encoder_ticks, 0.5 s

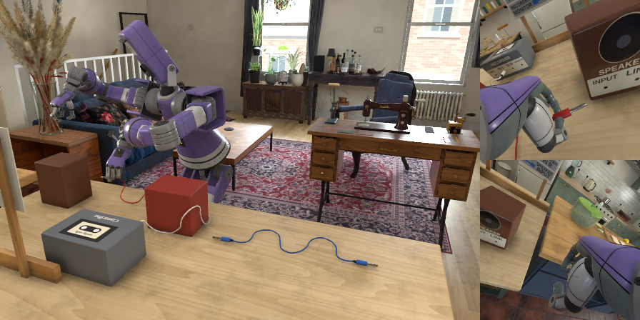R joints 145 95 -87 130 -94 83 -145, 400 -351 243, 0 0 -100, 100 0 0, 13, tips 17 27 106, 17 67 108, 7 43 74, -10 40 66. L joints 114 20 -100 127 47 -105 138, 425 0 55, 8 -16 -98, -87 -48 1, 0, tips 17 -35 105, 19 -57 107, 6 -44 63, -10 -43 56. Torso joints 393. Base. Camera 1246 1243 646, -76 -56 -34, -59 81 0
3693,3130,1063,3526,973,2993,397,13,17,27,106,17,67,108,7,43,74,-10,40,66,3346,2276,910,3499,2587,855,3624,0,17,-35,105,19,-57,107,6,-44,63,-10,-43,56,393,0,0,2048

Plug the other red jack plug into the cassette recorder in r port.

3692,3131,1062,3526,972,2993,397,14,17,27,106,17,67,108,7,44,73,-10,40,66,3425,2405,906,3399,2720,827,3726,0,20,-54,94,23,-38,94,6,-44,63,-10,-43,56,393,0,0,2048
